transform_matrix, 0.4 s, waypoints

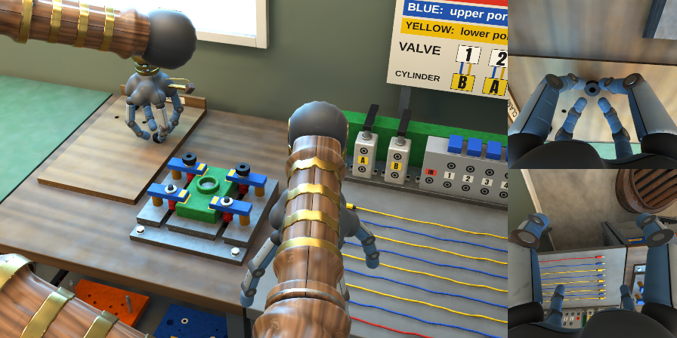R 621 -162 223, 0 0 -100, 0 100 0, 195, tips 0 -110 179, 109 0 179, 0 109 179, -109 0 179. L 521 613 53, 0 0 -100, 15 -99 0, 41, tips 0 30 179, 30 0 179, 0 -30 179, -30 0 178. Base. Camera 328 -757 952, 25 75 -61, 94 -34 -3
right matrix: -1.000 0.000 -0.002 0.621 0.000 1.000 0.000 -0.162 0.002 0.000 -1.000 0.223; gripper: 0.195; thumb: 0.000 -0.110 0.179; index: 0.109 0.000 0.179; middle: 0.000 0.109 0.179; ring: -0.109 0.000 0.179
left matrix: 0.989 0.151 0.000 0.521 0.151 -0.989 -0.005 0.613 -0.001 0.005 -1.000 0.053; gripper: 0.041; thumb: 0.000 0.030 0.179; index: 0.030 0.000 0.179; middle: 0.000 -0.030 0.179; ring: -0.030 0.000 0.178
base: 0.000 0.000 0.000

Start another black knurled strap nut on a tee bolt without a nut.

right matrix: -1.000 0.000 -0.001 0.621 0.000 1.000 0.000 -0.162 0.001 0.000 -1.000 0.223
left matrix: 0.989 0.148 0.001 0.522 0.148 -0.989 -0.004 0.613 0.001 0.004 -1.000 0.038; index: 0.031 -0.001 0.179; ring: -0.031 0.000 0.178
base: 0.000 0.000 -0.001
